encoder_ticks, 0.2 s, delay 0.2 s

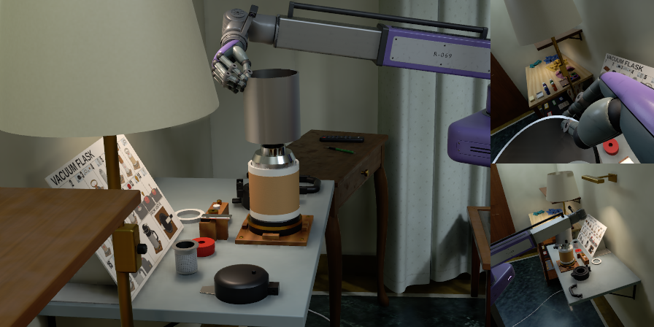R joints -40 100 235 63 -91 -12, 438 602 386, -81 16 -56, 19 98 0, 0, tips 15 41 121, 21 54 121, 6 53 123, -12 49 119, -28 52 106. Torso joints 706. Base. Camera -707 1891 694, 64 -71 -28, -75 -66 -4
1588,3183,235,2768,1012,1912,0,15,41,121,21,54,121,6,53,123,-12,49,119,-28,52,106,706,0,0,2048

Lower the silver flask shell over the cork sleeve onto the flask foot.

1587,3181,236,2761,1011,1910,0,21,84,89,19,28,107,5,38,114,-10,40,115,-28,52,106,706,0,0,2048
